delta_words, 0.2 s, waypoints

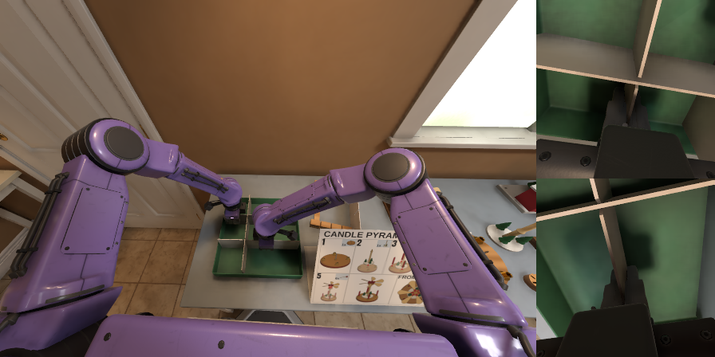R -5 694 245, 0 100 0, 2 0 100, 6. L -132 694 351, 0 100 0, -3 0 -100, 6. Base. Camera 744, 0 77 64, 100 0 0

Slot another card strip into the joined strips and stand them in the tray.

R down 1 tipaway 0 open 20 L down 1 tipaway 0 open 20
